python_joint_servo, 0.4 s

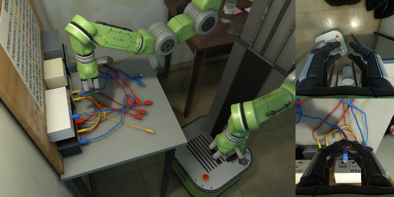R joints 5 10 54 57 114 156 30, 575 -240 174, 8 0 -100, 20 98 2, 0, tips 21 -3 145, 18 5 145, -18 13 145, -18 -10 144. L joints 0 -59 59 105 131 133 -70, 278 198 51, 0 0 -100, 94 -35 0, 20, tips 18 18 147, 18 -18 147, -18 -18 147, -18 18 147. Torso joints 703. Base. Camera 708 364 841, -34 -53 -78, -84 54 0
right.servo_j([0.091, 0.166, 0.946, 0.992, 1.984, 2.725, 0.522])
right.gripper.move(0.000)
right.move_thumb(0.021, -0.003, 0.145)
right.move_index(0.018, 0.005, 0.145)
right.move_middle(-0.018, 0.013, 0.145)
right.move_ring(-0.018, -0.010, 0.144)
left.servo_j([0.008, -1.032, 1.035, 1.841, 2.285, 2.330, -1.229])
left.gripper.move(0.020)
left.move_thumb(0.018, 0.018, 0.147)
left.move_index(0.018, -0.018, 0.147)
left.move_middle(-0.018, -0.018, 0.147)
left.move_ring(-0.018, 0.018, 0.147)
torso.move(0.703)
base.move(0.000, 0.000, 0.000)

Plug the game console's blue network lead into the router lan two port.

right.servo_j([0.029, 0.322, 0.697, 1.035, 2.111, 2.575, 0.702])
right.move_thumb(0.019, 0.037, 0.111)
right.move_index(0.018, -0.045, 0.094)
right.move_middle(-0.018, -0.039, 0.098)
right.move_ring(-0.018, 0.039, 0.099)
left.servo_j([0.009, -1.033, 1.034, 1.843, 2.287, 2.329, -1.229])
left.move_thumb(0.018, 0.017, 0.147)
left.move_middle(-0.018, -0.017, 0.147)
